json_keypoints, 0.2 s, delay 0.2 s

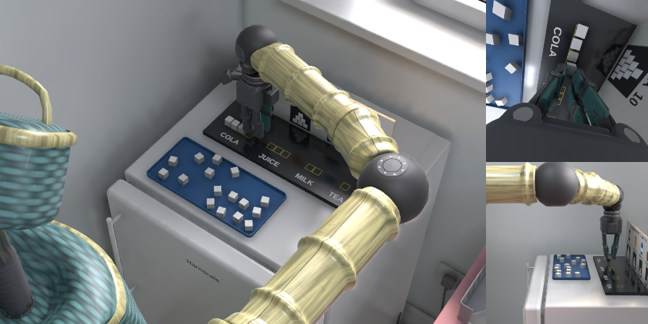R 808 149 910, 0 -1 -100, 100 -1 0, 16. Base. Camera -217 -559 2236, 53 38 -76, 59 -81 0
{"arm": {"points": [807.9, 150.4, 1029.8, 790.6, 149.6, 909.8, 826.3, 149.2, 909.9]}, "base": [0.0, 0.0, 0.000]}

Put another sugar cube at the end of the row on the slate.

{"arm": {"points": [808.0, 150.5, 1013.5, 791.6, 149.6, 893.5, 825.4, 149.3, 893.6]}, "base": [0.2, 0.0, 0.000]}
